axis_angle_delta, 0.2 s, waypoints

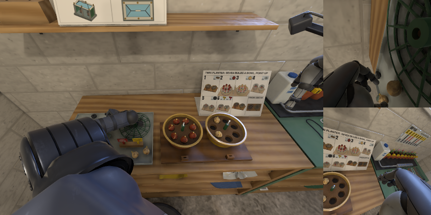R 553 -27 462, 0 0 -100, 100 0 0, 96, tips 15 -12 123, 21 106 124, 4 106 125, -13 107 122, -28 104 102. L 227 605 58, -68 41 -61, -52 -86 0, 24, tips 15 -20 124, 15 -74 126, 6 -43 74, -10 -40 66, -22 -39 59. Base. Head 43 47. Camera 108 55 698, 49 46 -73, 68 -73 0

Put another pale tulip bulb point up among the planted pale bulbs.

right position: 0.0 0.0 0.0
left position: 0.2 -0.2 0.0; rotation: -0.38 -0.35 0.86 1.5; gripper: 2.9; thumb: 0.0 0.5 0.0; index: 0.0 -0.4 0.0; middle: 0.0 0.0 0.0; ring: 0.0 0.0 0.0; little: 0.0 0.0 0.0
